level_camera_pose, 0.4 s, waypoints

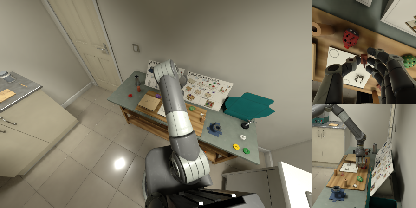R 203 832 663, 0 100 0, 99 0 -14, 17, tips 0 -21 176, 30 17 178, 0 19 178, -30 17 178. Base. Camera 907, 0 80 61, 100 0 0
R551708416500600500599500486017t500500500i500500500m500500500r500500500 B500500500

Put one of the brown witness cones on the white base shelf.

R547708414500600500576500435002t500501499m500498499
